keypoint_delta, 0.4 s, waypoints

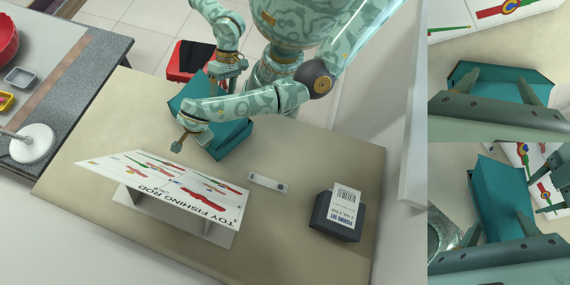R 1 670 456, -11 84 -53, -69 -44 -57, 74. L -89 704 335, -11 97 19, -64 -22 73, 82. Base. Camera 1581, -4 92 40, 100 4 0

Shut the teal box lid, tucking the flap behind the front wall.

R488493488563498553526542523 L546461476458490457457498508 B500500500
